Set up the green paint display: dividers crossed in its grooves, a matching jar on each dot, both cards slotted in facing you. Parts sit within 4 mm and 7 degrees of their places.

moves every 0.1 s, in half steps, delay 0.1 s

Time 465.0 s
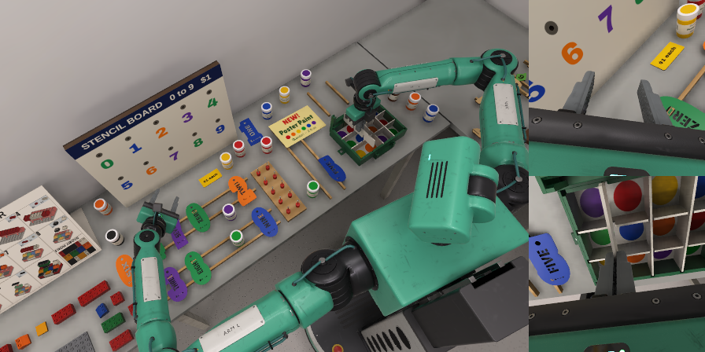C563 R566781436505600493583500556002e656722443 L399773372499546589589541479055e435715244

L418514473489466482500
L417514470489466482500
L419514468490466483500
L419512468490466483500
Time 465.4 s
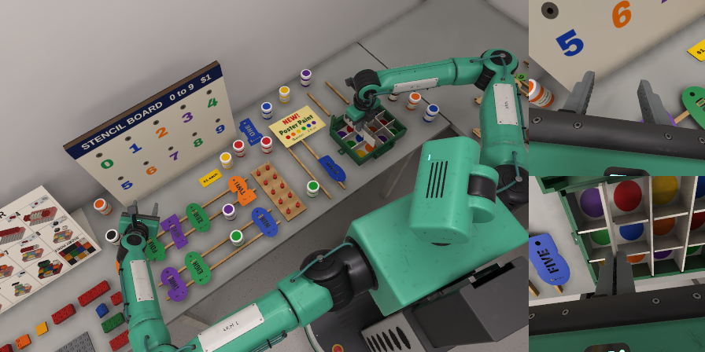C563 R566781436505600493583500556002e656722443 L381776366486554583596527499055e434713246

L420512470490466483500
L421512472490466483500
L424512481490466483500
L429510491490466483500
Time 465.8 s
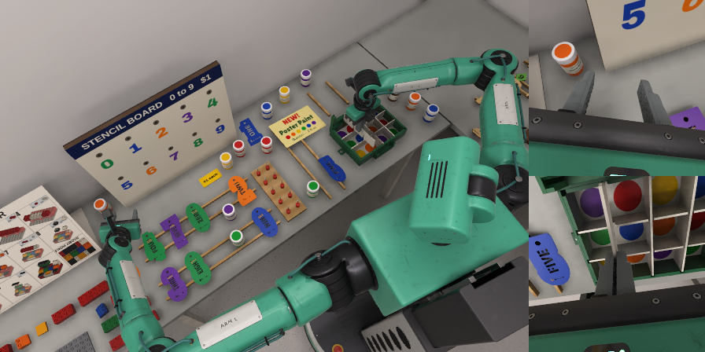C563 R566781436505600493583500556002e656722443 L364780361474562574597515521055e431716251

L432508504490466480500
L434508515490466480500
L442506527490466483500
L449502534491468486500e478556576
